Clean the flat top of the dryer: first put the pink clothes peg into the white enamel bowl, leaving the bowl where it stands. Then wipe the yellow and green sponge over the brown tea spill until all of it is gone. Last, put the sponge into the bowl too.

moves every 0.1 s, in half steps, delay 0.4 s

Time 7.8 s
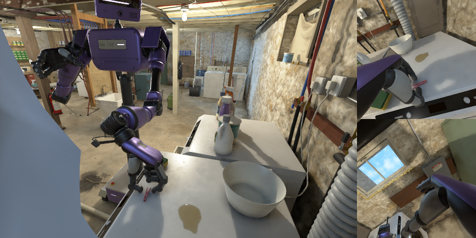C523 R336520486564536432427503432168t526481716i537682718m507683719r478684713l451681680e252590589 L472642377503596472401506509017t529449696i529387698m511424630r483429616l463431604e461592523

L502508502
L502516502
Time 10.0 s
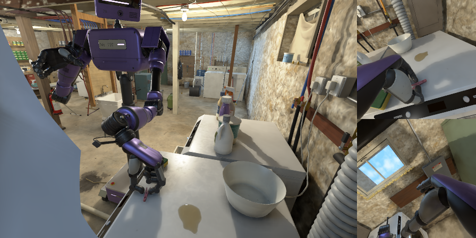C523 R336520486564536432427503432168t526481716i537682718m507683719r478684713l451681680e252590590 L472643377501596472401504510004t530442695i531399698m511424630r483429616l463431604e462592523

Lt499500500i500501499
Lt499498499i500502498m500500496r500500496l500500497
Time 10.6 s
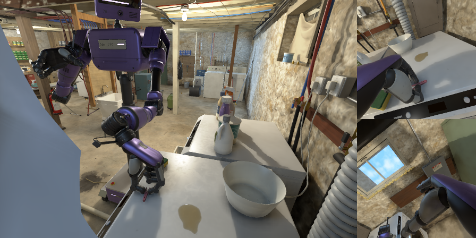C523 R336520486564536432427503432168t526481716i537682718m507683719r478684713l451681680e252590590 L472643377502596472401505509000t530438695i532403698m511424630r483429616l463431604e462592523

L506476503
L505468503t501496499i501503499m500500495r500499495l500499496
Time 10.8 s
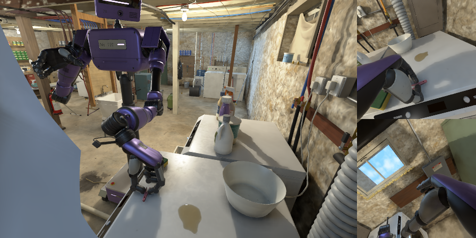C523 R336520486564536432427503432168t526481716i537682718m507683719r478684713l451681680e252590590 L472643377501596472401504509000t530438694i532403697m511425626r483430612l463431600e462592523

L501464504t501497500i500502500m500499496l500499496
L501452508t501498500m500498498r499498497l500500498
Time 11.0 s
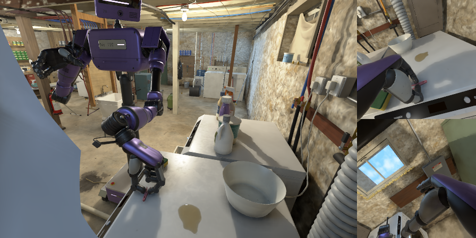C523 R336520486564536433427503432168t526481716i537682718m507683719r478684713l451681680e252590589 L473642377502596472401505509000t529438695i532404697m511424622r483430609l463430598e462592523

L501442510r499498500l501500501
L499446510m499500502
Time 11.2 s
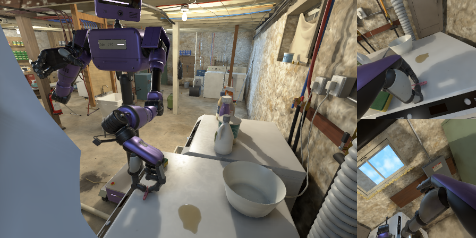C523 R337520486564536433427503432168t526481716i537682718m507683719r478684713l451681680e252590589 L473639377502596472401505510000t529438695i532404697m512425619r483429607l463429596e463592523

L499460508t501497499i501503499r500500501e494474469
L501480504t501496499i501504499m500500501
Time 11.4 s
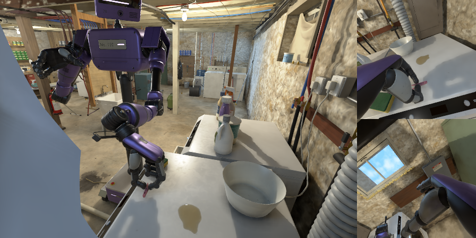C523 R336520486564536433427503432168t526481716i537682718m507683719r478684713l451681680e252590590 L473635378502596472401505510000t530437696i532404698m512424616r483429604l462429593e463592523

Lm500499499r500499499l500500499
Lt500495498i500505498m500499498r500499498l500500498
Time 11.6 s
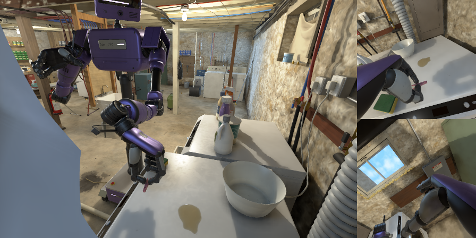C523 R337520486564536433427503432168t526481716i537682718m507683719r478684713l451681680e252590590 L474628379502596471401505510000t530437696i531404698m512423616r482428604l463429594e463591522

Lt500496498i500503498l500500499
Lt500497499m500500501r499500500l501500501
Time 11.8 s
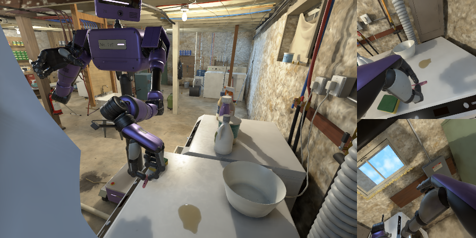C523 R336520486564536432427503432168t526481716i537682718m507683719r478684713l451681680e252590590 L473625379502596471401505510000t530437696i532404698m511424617r483428604l463429594e463591522

L501496504t501497499r500500502l501501502
Lm500500503
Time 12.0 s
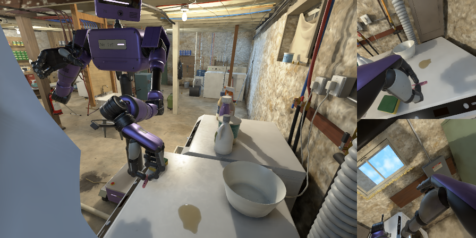C523 R336520486564536432427503432168t526481716i537682718m507683719r478684713l451681680e252590590 L474625379502596472401505510000t530437696i532404699m511423617r483427604l462429594e464590521

L501496504i500503499m500500502r500501501
hold
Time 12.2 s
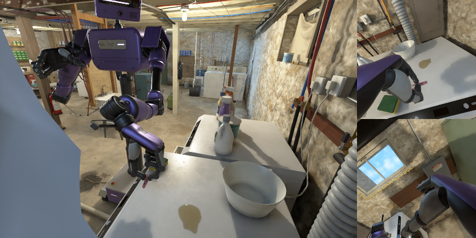C523 R336520486564536432427503432168t526481716i537682718m507683719r478684713l451681680e252590590 L473625379502596472401505509000t529437696i531404699m511423616r483427603l462429593e464590521

hold
hold
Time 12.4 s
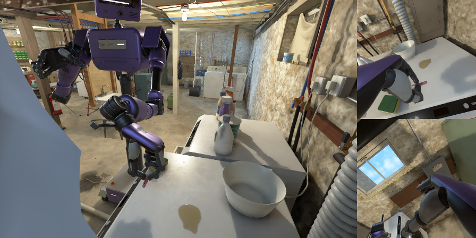C523 R336520486564536432427503432168t526481716i537682718m507683719r478684713l451681680e252590590 L473625379502596472401505510000t530437696i531404698m511423617r483427604l462429595e464590521

hold
L526490498500502498500
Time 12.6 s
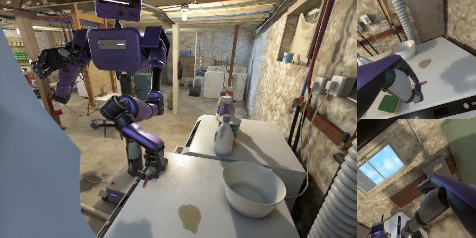C523 R336520486564536433427503432168t526481716i537682718m507683719r478684713l451681680e252590590 L473624379502596472401505510000t530437696i531404698m511423618r483428605l462430595e464590521

L556480496499502496500
L582472493501502496500
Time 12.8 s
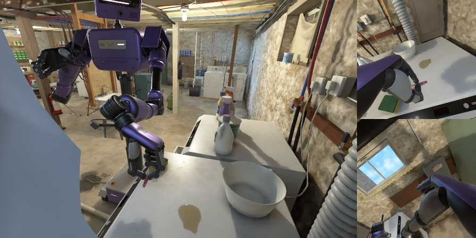C523 R336520486564536432427503432168t526481716i537682718m507683719r478684713l451681680e252590590 L473624379502596472401505510000t530437696i531404699m511423618r482428605l462430595e464590521

L596470491501504496500
L602468490499504496500
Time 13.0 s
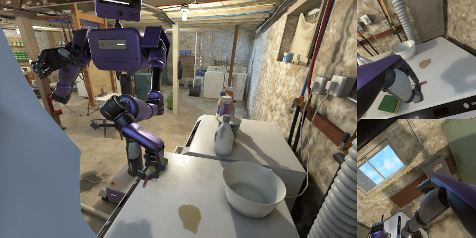C523 R336520486564536432427503432168t526481716i537682718m507683719r478684713l451681680e252590590 L474624379502596472401505510000t530437696i531404699m511423618r482428605l462430595e464590521

L602466490499502494500e549470473
L602464492499502492500e549468471
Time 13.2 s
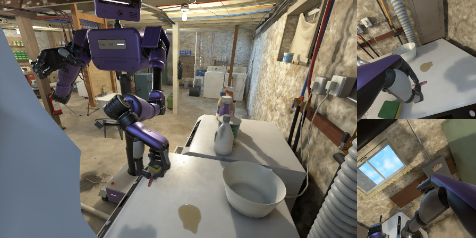C523 R336520486564536433427503432168t526481716i537682718m507683719r478684713l451681680e252590590 L481622378504596472401508510000t530437696i531404699m511423618r482428605l462430595e467590521

L602464492499502492500t501496498r500499499e545468472
L602468492499502494500t501495498i501504498m500500499r500499498l501499499
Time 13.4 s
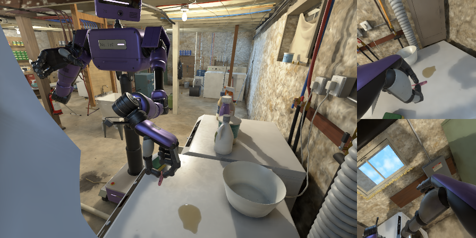C523 R336520486564536432427503432168t526481716i537682718m507683719r478684713l451681680e252590590 L492619377505596473401509512000t530437696i531404699m511423618r482428605l462430595e472589520

L602470490499502494500i501505498m500499497r500499497l501499498
L602472490501504492500m500499496r500499497l500499497
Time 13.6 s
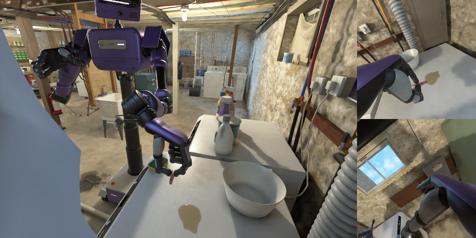C523 R336520486564536433427503432168t526481716i537682718m507683719r478684713l451681680e252590590 L504615375508596473402511513000t530437696i531404699m511423618r482428605l462430595e479587519

L602476492501504490500l500499498
L604482492499502490500m500500498r499499498e539464478
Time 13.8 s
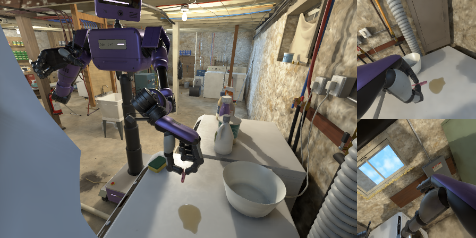C523 R336520486564536433427503432168t526481716i537682718m507683719r478684713l451681680e252590590 L515612374510596474402514515000t530437696i531404699m511423618r483427605l462430595e486585518

L606486492499502490500e542464480
L606490492501504490500
